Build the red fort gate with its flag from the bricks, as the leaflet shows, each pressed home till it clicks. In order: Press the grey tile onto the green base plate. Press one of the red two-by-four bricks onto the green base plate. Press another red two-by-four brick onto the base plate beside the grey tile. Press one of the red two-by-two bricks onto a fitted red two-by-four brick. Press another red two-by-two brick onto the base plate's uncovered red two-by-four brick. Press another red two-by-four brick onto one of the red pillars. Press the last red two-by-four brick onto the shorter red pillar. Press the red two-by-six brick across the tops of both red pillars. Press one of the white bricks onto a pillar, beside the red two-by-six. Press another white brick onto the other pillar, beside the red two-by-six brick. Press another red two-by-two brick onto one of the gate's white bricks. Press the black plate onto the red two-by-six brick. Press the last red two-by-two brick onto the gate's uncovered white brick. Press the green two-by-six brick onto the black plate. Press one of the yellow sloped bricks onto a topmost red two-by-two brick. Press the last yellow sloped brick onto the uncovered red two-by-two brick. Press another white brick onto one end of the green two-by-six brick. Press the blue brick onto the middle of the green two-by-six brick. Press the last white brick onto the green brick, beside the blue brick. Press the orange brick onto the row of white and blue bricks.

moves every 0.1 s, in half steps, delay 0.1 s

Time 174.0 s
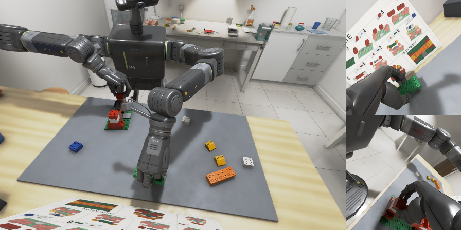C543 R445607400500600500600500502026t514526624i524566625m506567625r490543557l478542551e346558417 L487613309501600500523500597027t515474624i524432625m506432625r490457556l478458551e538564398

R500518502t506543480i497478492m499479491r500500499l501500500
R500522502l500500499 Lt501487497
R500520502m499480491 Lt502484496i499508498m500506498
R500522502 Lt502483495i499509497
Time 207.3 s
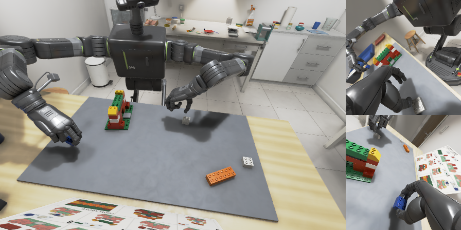C543 R416613339500600500592500460027t515526624i524568625m506568625r490543556l478542551e350567411 L513613382500600500596500473045t516483624i524424625m507423625r490460566l479461559e582578431

L539524493500504500500
L518512499
hold
hold
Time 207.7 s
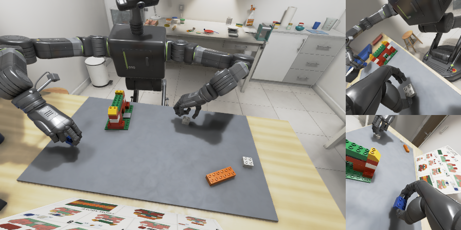C543 R416613339500600500592500460027t515526624i524568625m506568625r490543556l478542551e350567411 L520617381499600501595501470045t516483624i524424625m507423625r490460566l479461559e584581433

hold
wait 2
L496496501
hold
hold
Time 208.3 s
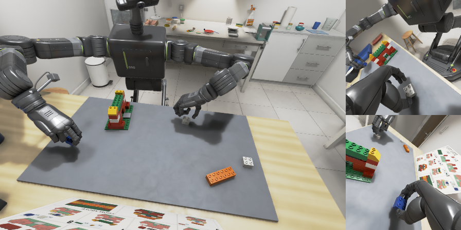C543 R416613339500600500592500460027t515526624i524568625m506568625r490543556l478542551e350567411 L520617381500600500595501470045t516483624i524424625m507423625r490460566l479461559e583581433

hold
L500508502498502498500
L500518502
L500526502
L500526502t499498500i500502500m500502500
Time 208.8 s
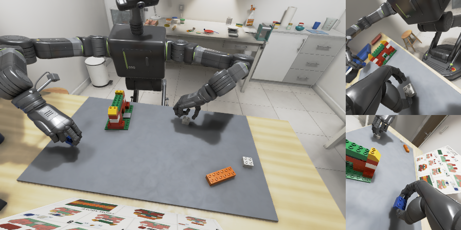C543 R416613339500600500592500460027t515526624i524568625m506568625r490543556l478542551e350567411 L520619381500600500595499469045t516483624i524424625m507423625r490460566l479461559e583581433

L500522502t499492500i500508500m500507500
L500512502t500497500i500501500m500501500
L500506502t501483497i499507499m500507499r500500498l500500498
Lt500498500i500504500m500503500r499500500l500501500
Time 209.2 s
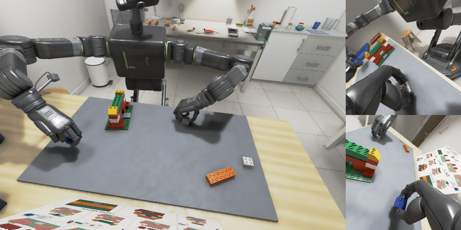C543 R416613339500600500592500460027t515526624i524568625m506568625r490543556l478542551e350567411 L520623381501600500595499469035t515478624i524428625m507428625r490460566l479461559e584583433

Lt500499501m500503501r500500501l500500501
Lt501491498i500505499m500504499r500499500l501500500
Lt503473491i498511497m499511496r500500497l500500498
L500496502t505462483i498517494m499516493r500500497l501500497
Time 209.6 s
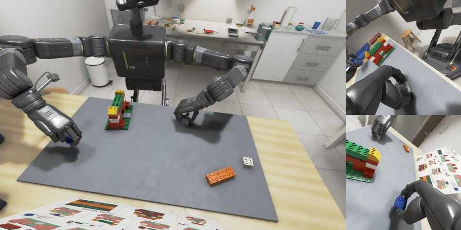C543 R416613339500600500592500460027t515526624i524568625m506568625r490543556l478542551e350567411 L520623381500600500595499469029t515474624i524431625m507430625r490460566l479461560e584583433

L498482502t504467486i498516495m499515494r500500497
L496464501t503468487i498518495m499516494r500500497l501499497
L486450500500498500500t503471488i498517495
L472442500500496500500t503474490i499515496m500514495r500500497l500500498e490476484
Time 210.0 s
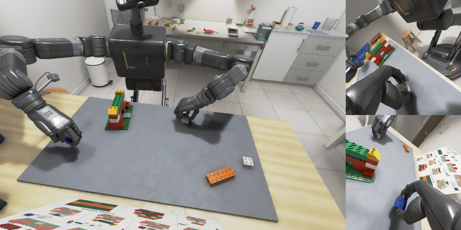C543 R416613339500600500592500460027t515526624i524568625m506568625r490543556l478542551e350567411 L520621381500600500595499469026t515471623i523431625m506431625r490460562l479460556e583582433

L448440499500492500500t502477493i499513497m500511497r500499497l500500498
L428442498500490500500t502480494i499511497m500510497l500500498
L409444497500488500500t501483495i499510498m500509497r500499498l500499498
L400446496500488500500t501485496i499508498m500507498r500499498
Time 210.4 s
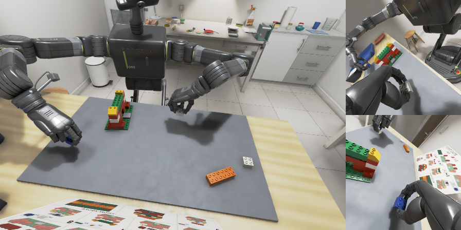C543 R416613339500600500592500460027t515526624i524568625m506568625r490543556l478542551e350567411 L511609380501600500597499474026t515472624i524431625m506431625r490459558l479460553e580577428

L397450497500486500500t501487496i499507498l500499499e457466449
L397454497500486502500t501486496r499499499l500499499e452464451
L398456495500486502500t501483495i499508498m499508497r499499499e448462452
L398462495500486502500t502479494i499511498m499510497r500499499
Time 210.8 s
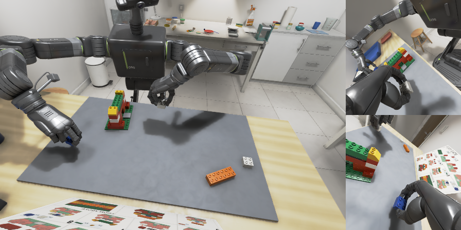C543 R416613339500600500592500460027t515526624i524568625m506568625r490543556l478542551e350567411 L490600379501600500599499483027t515473624i523431625m507431625r490458557l478459552e571571418

L400470496498486500500t502478493i499512497m499511496
L398474495498486500500t502477493
L400482496500486500500t502478493m500511496e431466460
L400488496500486502500t502479493
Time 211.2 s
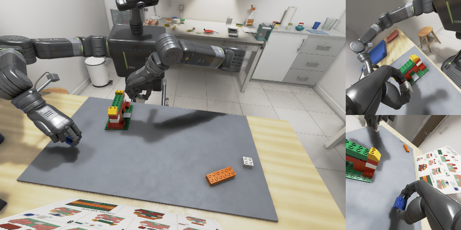C543 R416613339500600500592500460027t515526624i524568625m506568625r490543556l478542551e350567411 L470593378501600500600499492026t515472624i524431625m506431625r490457556l478458551e559564409

L406496497500488502500t502480494i499511497m500510497
L417502498498490502500t502481494i499510497m500509497
L439512499498492500500t502482495i499510498
L462518499498494500500
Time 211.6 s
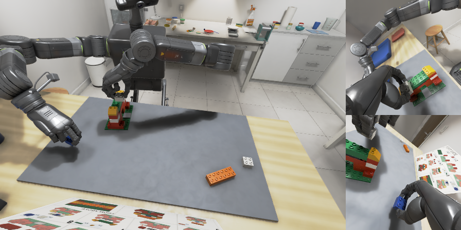C543 R416613339500600500592500460027t515526624i524568625m506568625r490543556l478542551e350567411 L450592378501600500600499501026t515472624i524431625m507431625r490457556l478458551e545560402

L482514499500496502500i498509498
Lt501483495m499508497
Lt501484496m499508498
Li499508498
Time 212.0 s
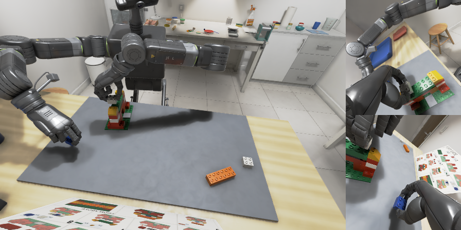C543 R416613339500600500592500460027t515526624i524568625m506568625r490543556l478542551e350567411 L445595377500600500600500504027t515473624i523431625m507431625r490457556l478458551e541560400

hold
L502498502t502485496m500507498
hold
L506500503t501486496i500507498
Lm500506498e502494502
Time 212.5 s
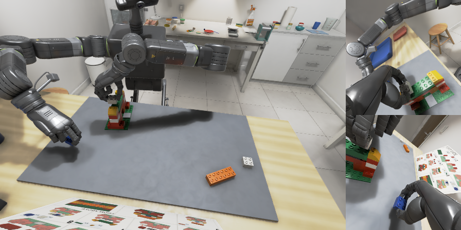C543 R416613339500600500592500460027t515526624i524568625m506568625r490543556l478542551e350567411 L445595377500600500600500504027t515473624i523431625m506431625r490457556l478458551e542560401

L504498503
hold
Lt501484495i499508498m500507497
Lt501483495m499508497
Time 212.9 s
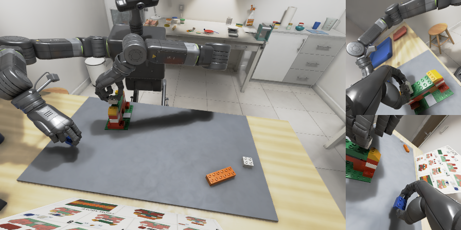C543 R416613339500600500592500460027t515526624i524568625m506568625r490543556l478542551e350567411 L445595377500600500600500504027t515473624i524431625m507431625r490457556l478458551e542559401

L502500502i499509498
L502504502t502481494m499509497
L504512503i499510498
L504520503
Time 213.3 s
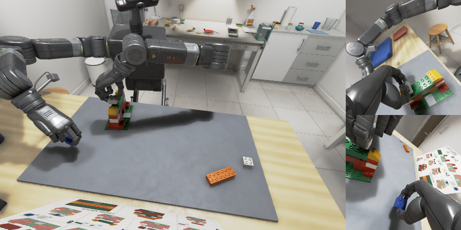C543 R416613339500600500592500460027t515526624i524568625m506568625r490543556l478542551e350567411 L445596377500600500600500504027t515473624i524431625m506431625r490457556l478458551e542559401

L502520500
L501510496
L501502494t501482495m500509497
L501502496
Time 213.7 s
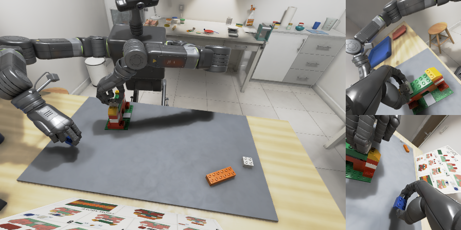C543 R416613339500600500592500460027t515526624i524568625m506568625r490543556l478542551e350567411 L446599377500600500600500504026t515472624i524431625m506431625r490457556l478458551e543561400

L502508500t503472490i498515496m500514495
L502512502t505460481i497521493m499520492
L502514502t505459480i497522492m499520491
L502518502t505459480i497523492m499521491
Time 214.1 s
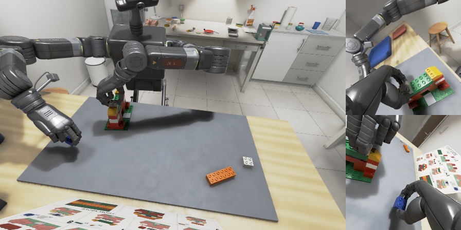C543 R416613339500600500592500460027t515526624i524568625m506568625r490543556l478542551e350567411 L445601376500600500600500504025t515472624i523432625m507431625r490457556l478458551e543562400

L502522502
L502522502
L502524502
R500498500
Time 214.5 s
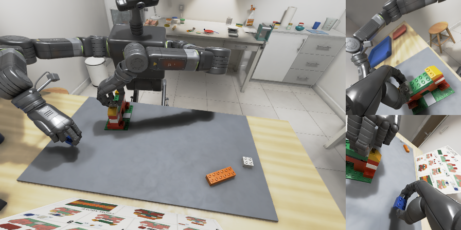C543 R416613339500600500592500460027t515526624i524568625m506568625r490543556l478542551e350567411 L446602376499600499600501504025t515472624i523432625m507432625r490457556l478458551e543563400

hold
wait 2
L502514502t502478493i499512497m499511497
L502506502t500499500i500501500m500501500
L502502502t500501500i500499500m500499500
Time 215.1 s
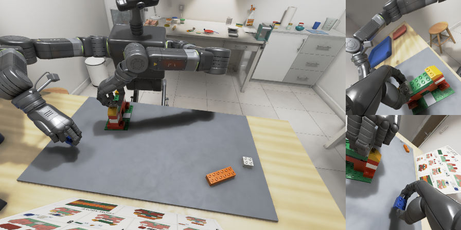C543 R416613339500600500592500460027t515526624i524568625m506568625r490543556l478542551e350568410 L446602376499600499600501504025t515472624i523432625m507432625r490457556l478458551e543563400

L502498502t500501500i500498500m500498500
Lt500501500i500498500m500498500
L501494504t500502500i500498500m500498500
L501484504t500510500i500493500m500493500r500500503l501502502
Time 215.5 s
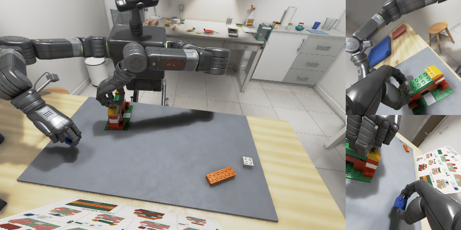C543 R416613339500600500592500460027t515526624i524568625m506568625r490543556l478542551e350567411 L445601376500600500600500504031t515475624i523429625m507429625r490457556l478458551e542563400

L502474502t500509500i500494500r500501504l501503503
L502466502t500505500i500497500m499497500r500503504l500502505e493482503
L504464501r500502505e495478505
L514464498500496500500r500500504l500501503e505480509
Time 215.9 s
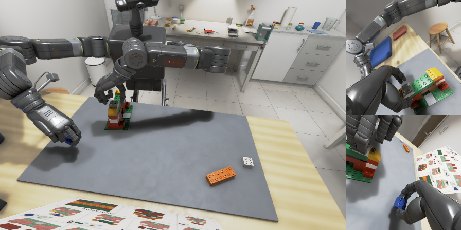C543 R416613339500600500592500460027t515526624i524568625m506568625r490543556l478542551e350567411 L446597376500600500600500504045t515483624i523423625m507423625r490459560l479461554e542561400

L531470492500490500500r500499503l501500502
L559476480500482500500r500500502l501500502
L583482473500476500500r500500502
L600490468500470500500l500500501
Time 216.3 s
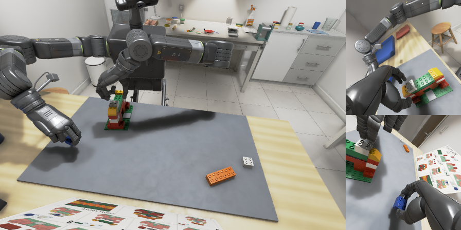C543 R416613339500600500592500460027t515526624i524568625m506568625r490543556l478542551e350567411 L451591374500600500599500510045t515483624i523424625m506423625r490459564l479461558e546558403

R503496505 L610494465500466500500l500500501e570504544
R505486509 L612500464500466500500e566506546
R510476516500496500500 L612504464500466500500e560510545
R516466529500492500500 L612510464500466498500e556516544
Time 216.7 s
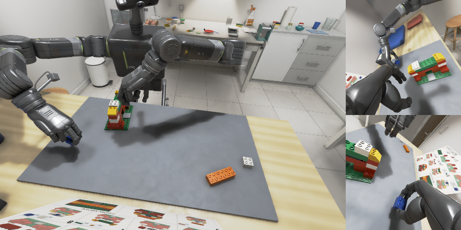C543 R416612340500600500592500460027t515526624i524568625m506568625r490543556l478542551e350567411 L472590366500600500595500532045t515483624i523424625m506423625r490459566l479461559e561559412

R525458540500490500500 L615512462500464498500i501500500e554518546
R531452551500488500500 L612516464500466498500e546518543
R533452555500486500500 L612520464500466500500e541520540
R534450557500484500500 L610522463500466500500
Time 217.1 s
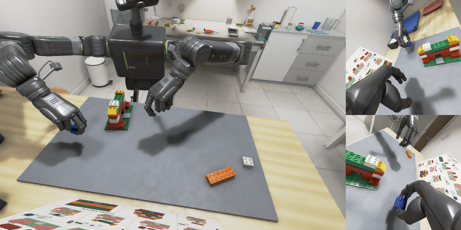C543 R421604347500600500594500466027t515526624i524568625m506568625r490543556l478542551e349563413 L495593358500600500584500554045t515483624i524424625m506423625r490459566l479461559e572562421

R532454557500484498500 L610526463500466500500
R534458557500484498500 L611528461498466498500
R533464555502486500500 L613530462498464498500
R533470555502486500500 L610530463500466498500e517512523
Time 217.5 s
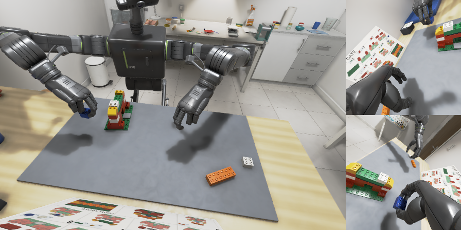C543 R428595358501600499597499477027t515526624i524568625m506568625r490543556l478542551e349559414 L518598350500600500569500573045t515483624i524424625m506423625r490459566l479461559e579567428

R532476557500484500500 L613532462500464500500e514512518
R534484557500484500500 L610530463498466500500e510514512
R532490557500484500500e506488499 L608532463498466498500e507516505
R533496555500484500500e506488499 L610530463500466498500e504512503
